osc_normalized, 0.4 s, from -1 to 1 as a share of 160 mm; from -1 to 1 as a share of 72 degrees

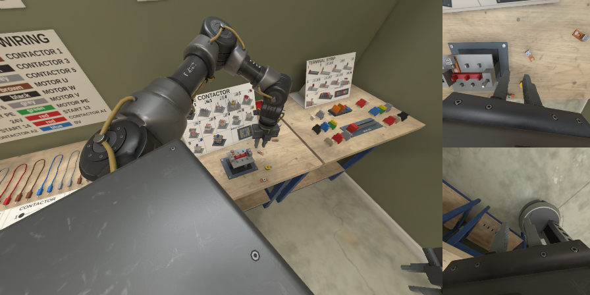R 460 -269 152, 0 0 -100, -81 -59 0, 30. L 524 292 109, 0 0 -100, 85 -53 0, 26. Base. Head 51 51. Camera 98 59 653, 39 48 -78, 78 -63 0

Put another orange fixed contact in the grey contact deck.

[0.000, 0.000, 0.000, 0.000, 0.000, 0.000, 0.45, 0.161, 0.054, -0.221, -0.006, 0.001, -0.380, 0.53, 0.000, 0.000, 0.000, 0.000, 0.000]
